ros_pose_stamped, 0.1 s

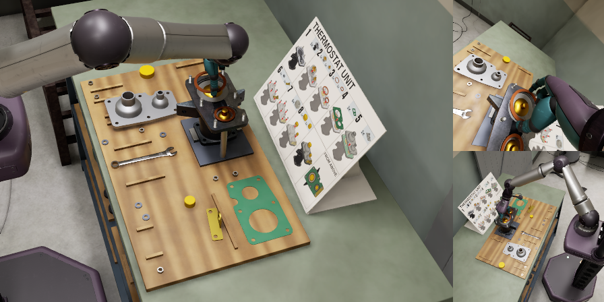R 601 70 1012, -1 0 -100, 16 99 0, 50, tips 15 2 124, 14 91 125, 6 44 67, -10 41 60, -21 41 54. Base. Camera 175 -1045 2104, 26 61 -75, 94 -35 5
pose: {position: {x: 0.6013, y: 0.0696, z: 1.0119}, orientation: {x: -0.080, y: -0.997, z: 0.001, w: 0.006}}
gripper: {position: 0.0503}
thumb: {thumb_x: 0.0146, thumb_y: 0.0021, thumb_z: 0.1240}
index: {index_x: 0.0145, index_y: 0.0911, index_z: 0.1250}
middle: {middle_x: 0.0062, middle_y: 0.0438, middle_z: 0.0668}
ring: {ring_x: -0.0103, ring_y: 0.0412, ring_z: 0.0598}
little: {little_x: -0.0214, little_y: 0.0408, little_z: 0.0539}
base: {forward: 0.0000, left: 0.0000, turn_left: 0.000}

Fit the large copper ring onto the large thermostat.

pose: {position: {x: 0.6095, y: 0.0749, z: 1.0007}, orientation: {x: -0.081, y: -0.997, z: 0.001, w: 0.000}}
gripper: {position: 0.0356}
thumb: {thumb_x: 0.0149, thumb_y: 0.0090, thumb_z: 0.1244}
index: {index_x: 0.0147, index_y: 0.0853, index_z: 0.1254}
middle: {middle_x: 0.0062, middle_y: 0.0438, middle_z: 0.0667}
ring: {ring_x: -0.0105, ring_y: 0.0414, ring_z: 0.0597}
little: {little_x: -0.0208, little_y: 0.0408, little_z: 0.0537}
base: {forward: 0.0000, left: 0.0001, turn_left: 0.000}
